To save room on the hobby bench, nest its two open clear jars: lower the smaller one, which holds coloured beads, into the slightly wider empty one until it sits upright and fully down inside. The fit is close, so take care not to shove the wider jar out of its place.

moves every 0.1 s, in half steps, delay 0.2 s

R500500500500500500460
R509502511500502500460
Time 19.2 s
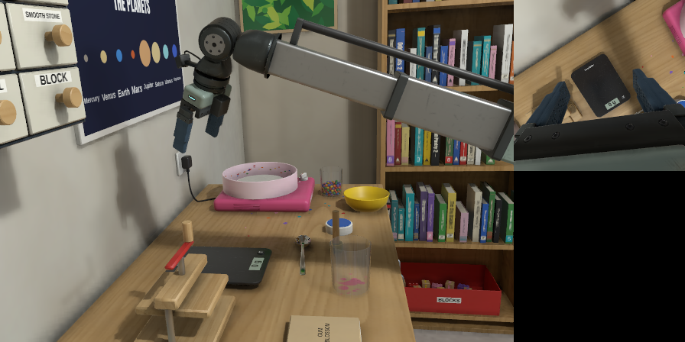C515 R465548493468588534555488583094e507506469

R523504528498504499460
R543508551496508501460
R560510570493510502460
R571512582491512502460
R575512585489512503463
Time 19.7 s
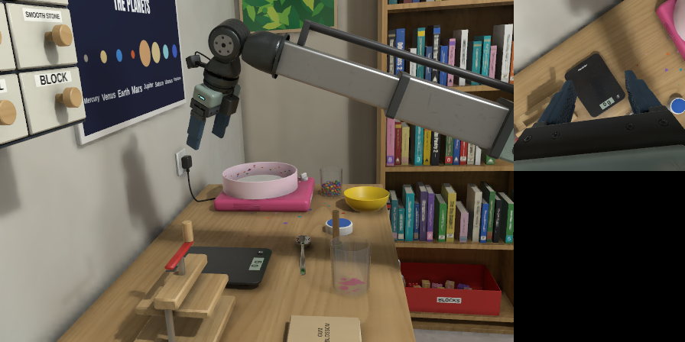C515 R472550500469589533558490581068e511507474

R573512585489514503500
R573512585488514505500
R571512584488514505500
R574512587488514505500
R573512585488514505500
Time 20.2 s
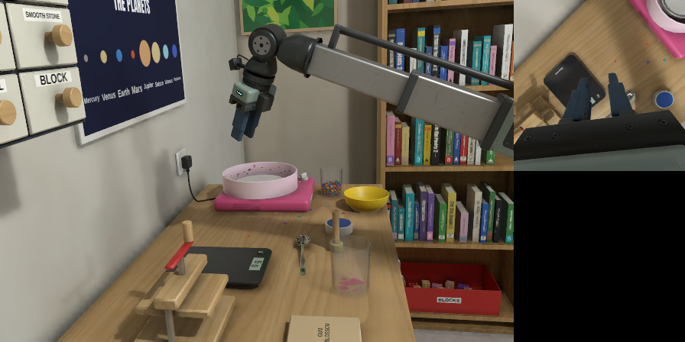C515 R491553521469591528567500574026e528509495

R571512584490514505500
R571512584491514503500
R572512587493514504500
R571514584495516503500
R572514587497516503500
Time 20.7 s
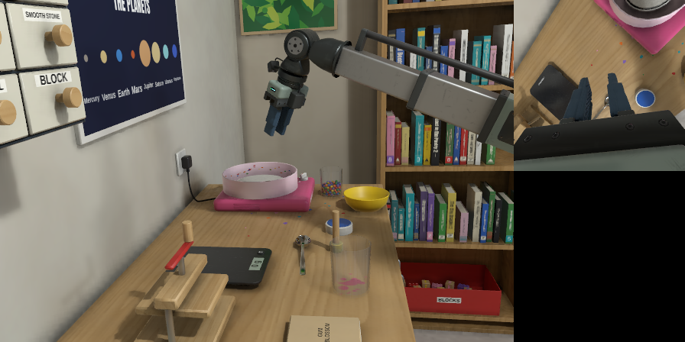C515 R510556543468592522576510564026e546512517

R570516586498516501500
R572518588498516499500
R568520585501516498500
R571522590502516501500
R570526588502516501500
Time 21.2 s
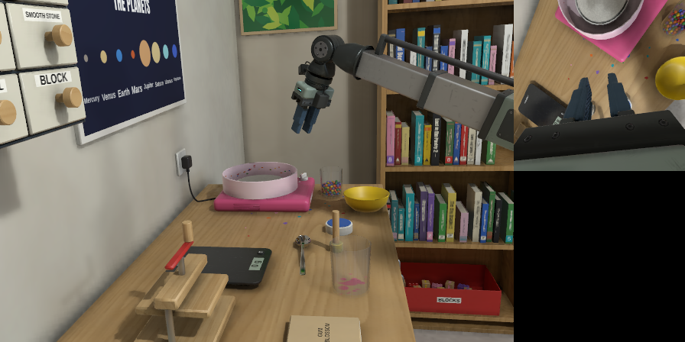C515 R526559563469592524583514554026e562515535

R568530587500516500500
R564534586501516498500
R563538590500516500500
R558546586502514501500
R552554583502514501500
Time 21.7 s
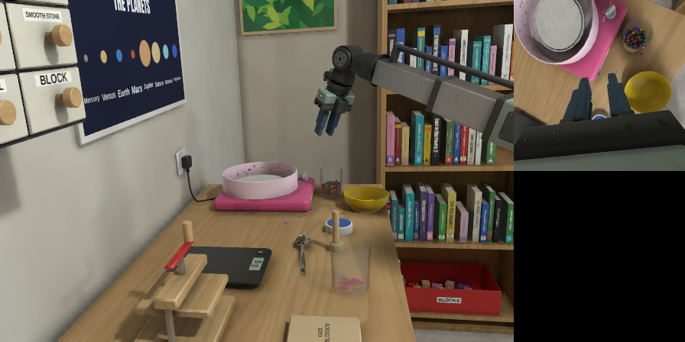C515 R546568588474592529591513540026e576521553

R543568578502512499500
R531580570500510500500
R514574550502506501500
R503560532
R498536512502500501500
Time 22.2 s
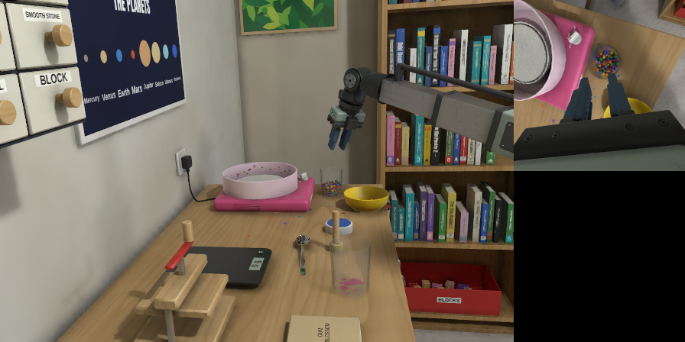C515 R558585608476592531594514531026e585535569

R499516504
hold
hold
R498500499
R497504503495500496500
R494508507488500490500
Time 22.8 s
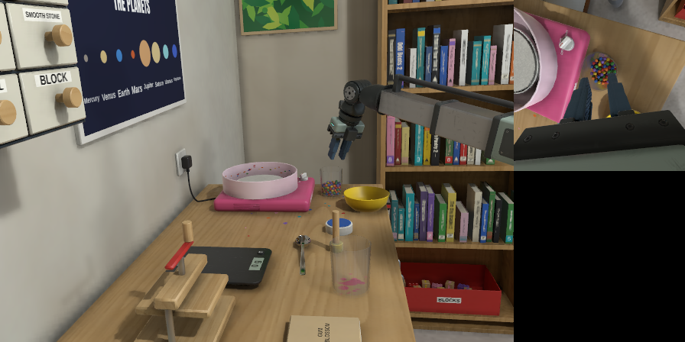C515 R557591611476591533594514530026e586543572

R491512510481500486500
R488518511474500482500
R488522511471500479500
R489522509473500479500
R494520507475500480500
